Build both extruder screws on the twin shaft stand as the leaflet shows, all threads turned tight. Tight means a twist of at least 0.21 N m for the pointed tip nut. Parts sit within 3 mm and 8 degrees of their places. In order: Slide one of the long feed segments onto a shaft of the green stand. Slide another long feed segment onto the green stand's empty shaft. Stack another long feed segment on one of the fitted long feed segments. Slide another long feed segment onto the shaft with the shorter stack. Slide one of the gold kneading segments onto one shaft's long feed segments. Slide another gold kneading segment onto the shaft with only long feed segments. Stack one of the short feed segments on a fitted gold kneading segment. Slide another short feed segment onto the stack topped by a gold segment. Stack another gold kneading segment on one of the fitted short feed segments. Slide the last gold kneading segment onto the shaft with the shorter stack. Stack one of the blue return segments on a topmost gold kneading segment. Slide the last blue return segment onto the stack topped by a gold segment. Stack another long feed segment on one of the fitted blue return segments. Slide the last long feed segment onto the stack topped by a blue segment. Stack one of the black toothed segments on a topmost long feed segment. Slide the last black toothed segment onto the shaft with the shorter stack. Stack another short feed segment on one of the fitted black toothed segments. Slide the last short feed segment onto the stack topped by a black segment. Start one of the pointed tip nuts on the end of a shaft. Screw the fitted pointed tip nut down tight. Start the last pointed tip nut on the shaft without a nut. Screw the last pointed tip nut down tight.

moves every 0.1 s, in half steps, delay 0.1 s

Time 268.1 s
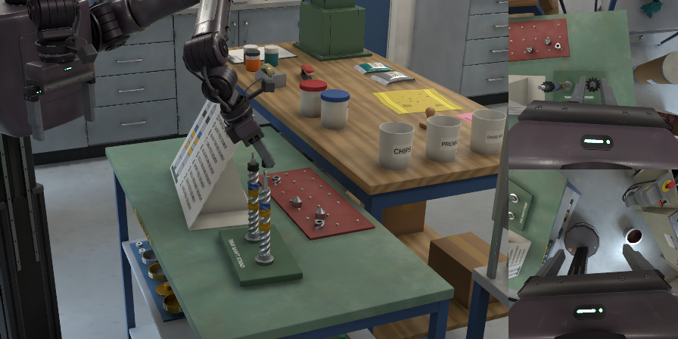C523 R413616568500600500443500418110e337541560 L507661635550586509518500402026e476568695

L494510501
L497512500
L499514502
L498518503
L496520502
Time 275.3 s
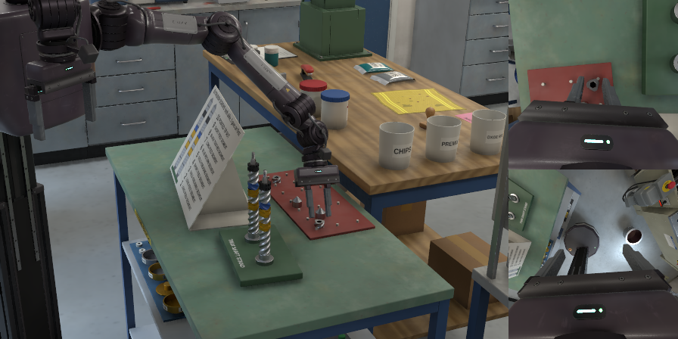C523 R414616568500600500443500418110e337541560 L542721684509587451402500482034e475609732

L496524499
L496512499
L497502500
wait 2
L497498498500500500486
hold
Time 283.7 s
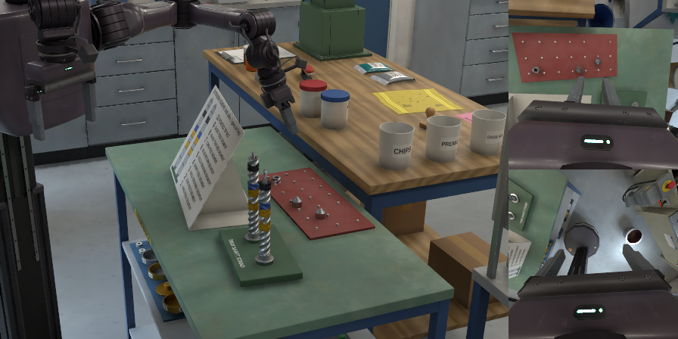C523 R414616568500600500443500418110e338541560 L525670710537593496525486404034e448601765

L507536552504464498500
L506536551504464498500
L501538550506464499500
L501538547506466499500
L498538548506466499500
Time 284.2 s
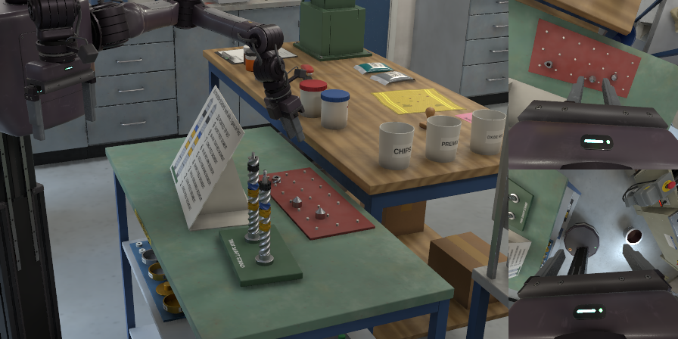C523 R414616568500600500443500418110e338541560 L528681724535593512557489418034e449600764

L495536548506464499500
L492536546507464500500
L488536545507466500500
L486536541507466500500
L483536542506464502500
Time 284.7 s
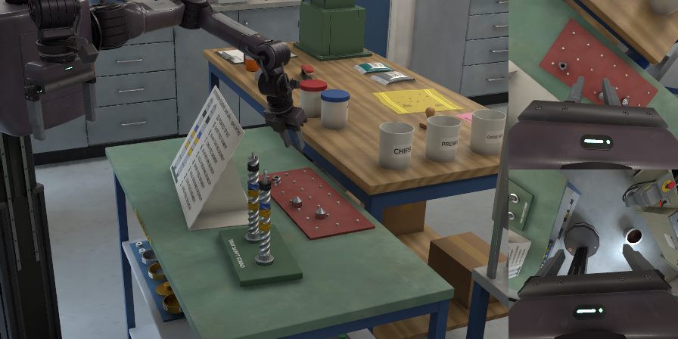C523 R414616568500600500443500418110e338541560 L527692737528592528581493441034e454599761

L480534542506464502500
L477532543509466501500
L474532540509466501500
L471532538509466501500
L470530535509468501500
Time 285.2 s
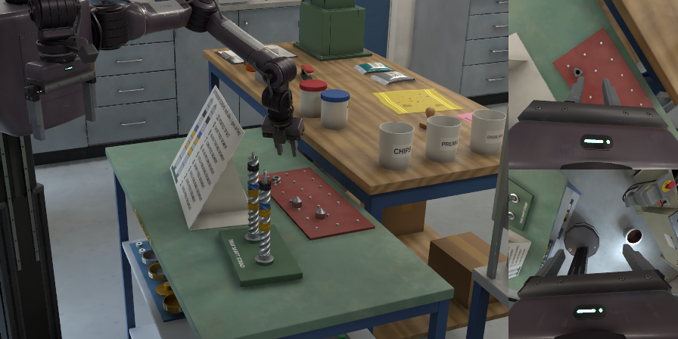C523 R414616568500600500443500418110e338541560 L522702749515590542596497471034e460600755

L471524531508472503500
L475518524506478502500
L481512516504484501500
L489506509503490500500
hold
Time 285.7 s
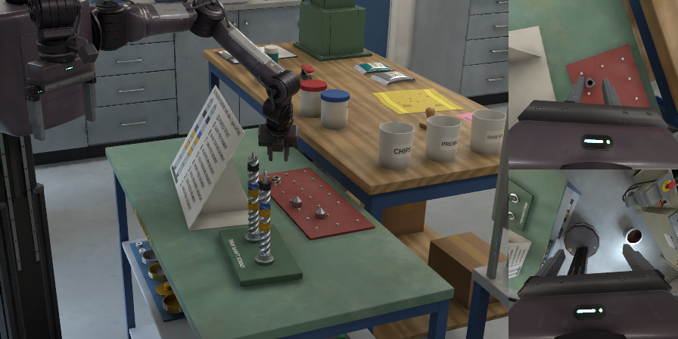C523 R414616568500600500443500418110e338541560 L516709757502587550600500495034e464602751

hold
hold
L494512501
L493528503
L494534501
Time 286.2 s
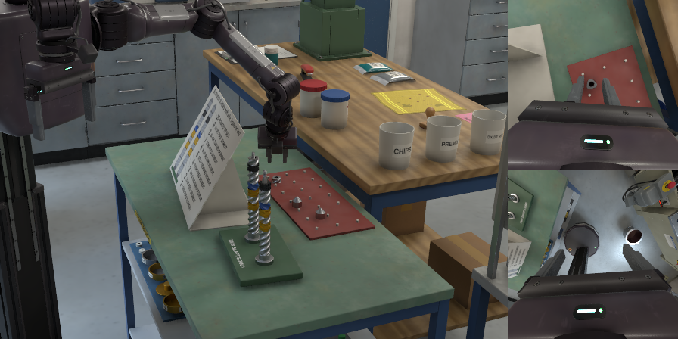C523 R414616568500600500443500418110e338541560 L515712758502586550600500497034e465602750

L496536499
L494538501
L497538500
L498532499
L498524499
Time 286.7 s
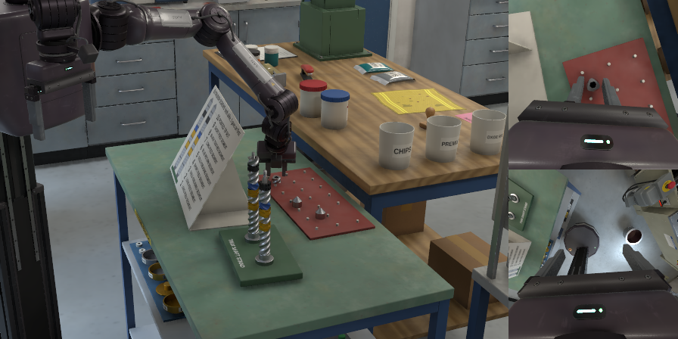C523 R414616568500600500443500418110e338541560 L515723758502586550600500497034e469607745

L497512500
L496502499
hold
hold
L498498499500500500486
hold
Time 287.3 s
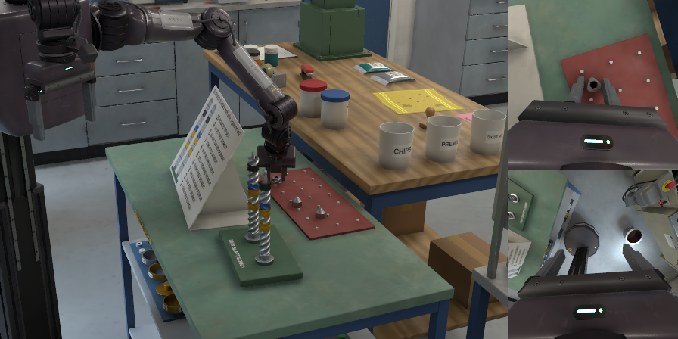C523 R414616568500600500443500418110e338541560 L515726758502586550600500497034e469609743

hold
hold
hold
hold
L497492500
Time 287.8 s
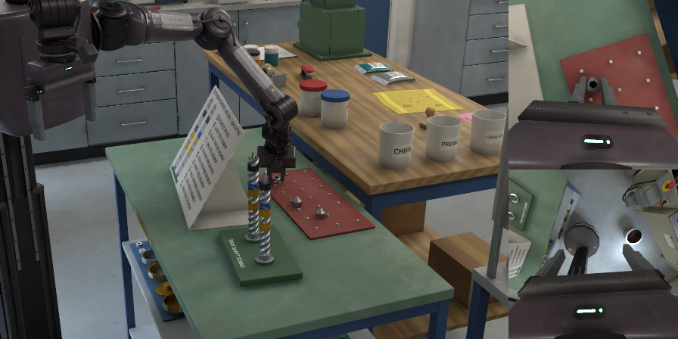C523 R414616568500600500443500418110e338541560 L515726758502586550600500497026e470609743

L497472500
L498448499500500500490
L502428494
L506420485500504500500
L518428461500512500500
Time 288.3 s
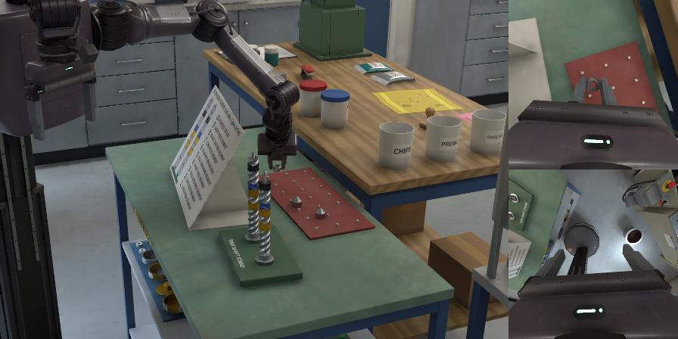C523 R414616568500600500443500418110e338541560 L516714757502587550600500496026e467604748

L530442440500518500500
L536448425502522501500
L536446415502524501500
L531444407500526500500
L525446405500526500500e527484465
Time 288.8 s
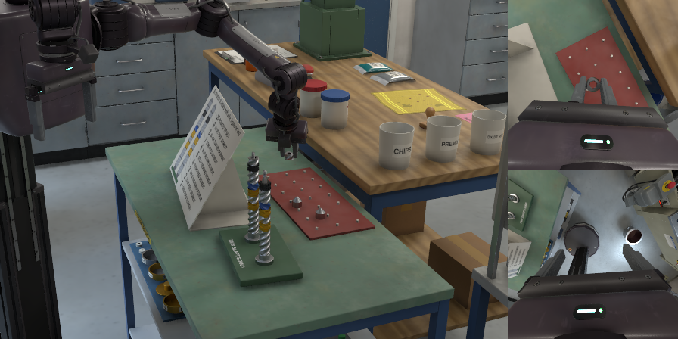C523 R414616568500600500443500418110e338541560 L524698738511587549597501477026e468601746

L518448405501528498500e528482461
L515448403501528498500e528474454
L509450401500526500500e528464446
L504452400500526500500e527454441
L500456400500528500500e523454440
